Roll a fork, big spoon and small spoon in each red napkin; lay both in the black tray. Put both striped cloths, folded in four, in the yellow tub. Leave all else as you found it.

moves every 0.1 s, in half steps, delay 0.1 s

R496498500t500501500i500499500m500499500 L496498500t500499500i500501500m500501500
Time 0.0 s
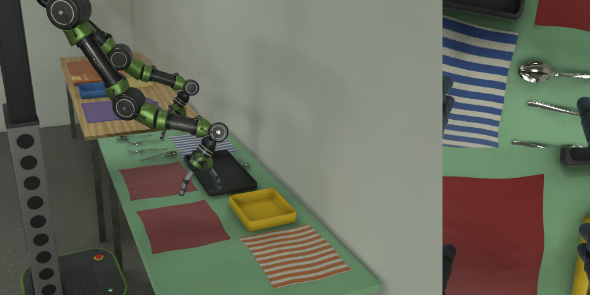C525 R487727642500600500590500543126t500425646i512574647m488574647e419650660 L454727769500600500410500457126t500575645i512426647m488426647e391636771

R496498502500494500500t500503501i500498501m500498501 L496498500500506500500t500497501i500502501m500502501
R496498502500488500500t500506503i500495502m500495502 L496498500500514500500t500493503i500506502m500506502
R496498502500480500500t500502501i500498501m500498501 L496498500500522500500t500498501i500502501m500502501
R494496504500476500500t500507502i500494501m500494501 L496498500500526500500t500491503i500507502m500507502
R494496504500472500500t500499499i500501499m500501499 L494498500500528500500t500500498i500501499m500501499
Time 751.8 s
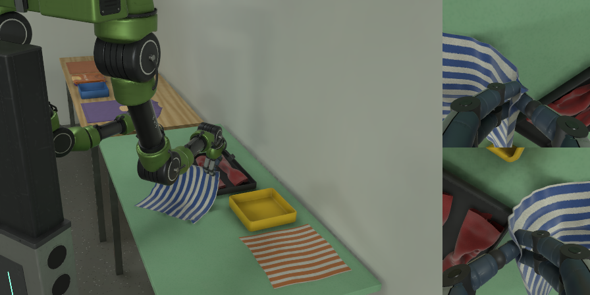C525 R498719662490597524447515417000t500495642i512506645m488507646e459659554 L447719684525597506537485592000t500505646i512497648m488495647e369661600

R478526475510504492500 L481526479511502495500
R477526470510502492500 L478526475513500495500
R476524464513502492500 L476526468513500495500
R474524457513500492500 L475524463515500493500
R471524451513500492500 L473524454515500493500
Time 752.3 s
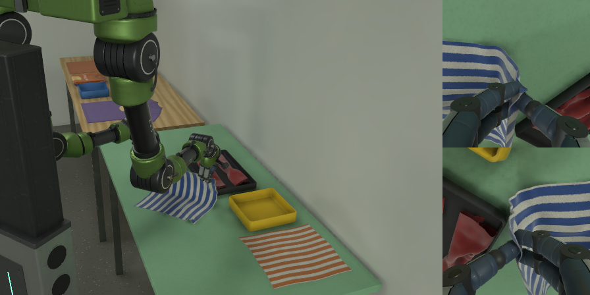C525 R494724657496595530446523419000t500496642i512506645m488507646e455662546 L444724680528595513537477590000t500505646i512496648m488495647e364663594

R470524445514500490500 L470524449516500494500
R467526443514500490500 L469526444516500494500
R466530440514500490500 L469530444516500494500
R468532441514500490500 L469532444515500493500
R470534442514500490500 L469534447515500493500
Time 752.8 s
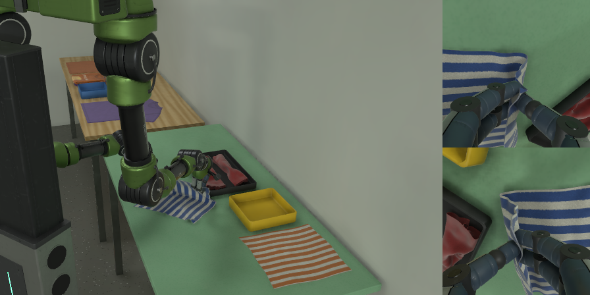C525 R488729647502592539447534422000t500496642i512506645m488507646e449664533 L438729671531592523536466587000t500505646i512496648m488495647e354664584

R470534445513500492500 L469534447515500493500
R471534448513500492500 L471534448513500495500
R474534450512500494500 L472534449511500495500
R474534453509500494500 L474534453511500495500
R477532457508500496500 L478534458508500496500
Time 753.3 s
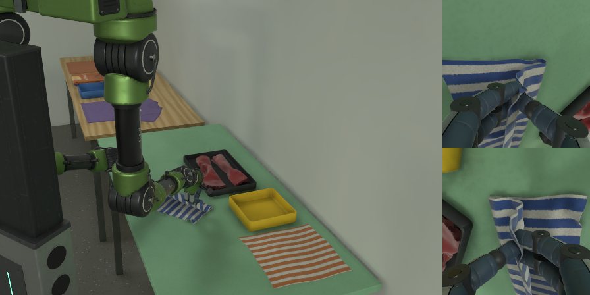C525 R483736637507588546449543425000t500496642i512506645m488507646e445664521 L433736661535588531534457583000t500504646i512496648m488495647e346664576

R479532461507500497500 L480532462508502496500
R482530466507500497500 L484530467507500497500
R485530470505500496500 L485528470507500497500
R488526472 L485526472
R488524475504500498500 L486524475504500498500
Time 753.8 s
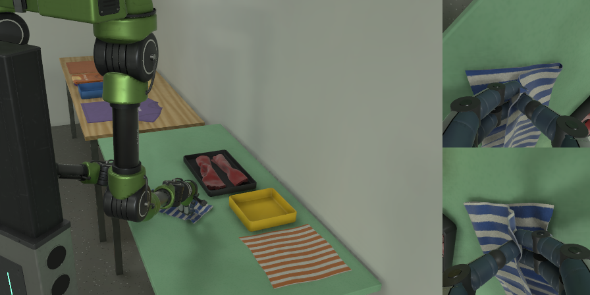C525 R479742630510586550451548427000t500496642i512506645m488507646e444664515 L429742654537586535534452581000t500504646i512496648m488495647e341664573

R491516481 L491516481
hold
hold
hold
hold
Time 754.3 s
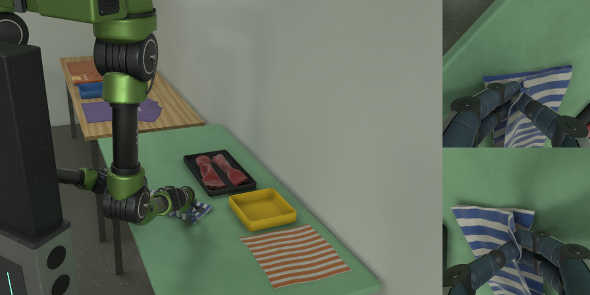C525 R477746627510585552451550428000t500496642i512506645m488507646e443664513 L427746651538585537533450580000t500504646i512496648m488495647e340664572

hold
R502496501t500508496i500493496m500492496 L499498502t500484492i500513493m500511494
R503496502t500501500i500499499m500498499 L499496504t500491495i500507495m500507496
R505492506t500490503i500508501m500507501 L501494508t500507499i500493498m500494499
R506492509 L503492510t500504500i500498499m500499500
R506490509t500481502i500515501m500515500 L505490511t500513501i500489500m500490500
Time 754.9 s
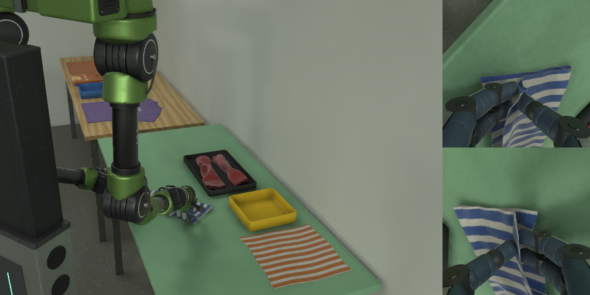C525 R478745627510585552451550428002t500491644i512510646m488510646e443664513 L427745652538585537533450580000t500507645i512493646m488493646e340664572

R506492509t500493501i500505501m500505500 L505490511t500507500i500494500m500495500
R506492509t500490500i500510500m500510500 L505490511t500511500i500488500m500489500
R506492509t500492500i500509500m500509500 L503490510t500514500i500485500m500485500
L503492507
hold
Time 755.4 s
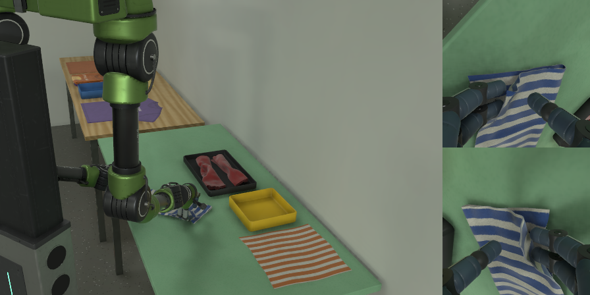C525 R479744630510585552451550428033t500474645i512524646m488524646e444664515 L429744654538585537533450580028t500524646i512478647m488478647e341664573

hold
hold
R498498499
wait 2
R495498494501498498500 L496500492
R490498486 L491500484
R486498478 L489500478
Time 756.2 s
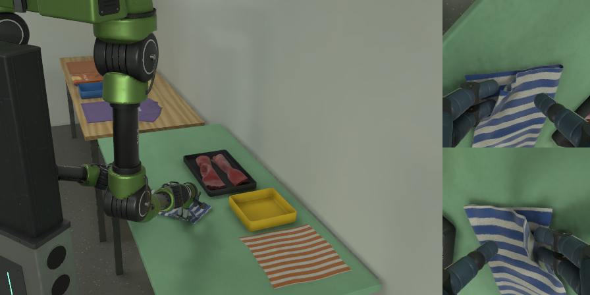C525 R479744630510585552451550428038t500472646i512527646m488527646e444664515 L429743654538585537533450580038t500528646i512473647m488473647e342664573

R485496472 L488498472
R483496469 L486496468500502500500
R484494464499498502500 L484496464
R483494461498498503500 L483494461496502502500
R482490463494500505500 L485490462493500503500
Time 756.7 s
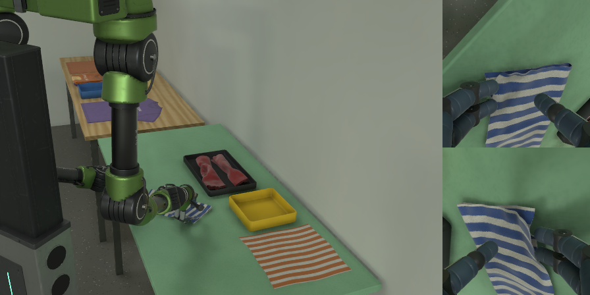C525 R476743625510585552452550428038t500472646i512527646m488527646e443663510 L426743649538585537534451580038t500528646i512473647m488473647e338663571

R485484470492502504500 L490484466490500503500
R484478477491502506500 L495480472489500505500
R485476482487500508500 L497476476487500505500
R486472485486498510500 L499472480485500507500
R485468490483498510500 L501466484483500507500
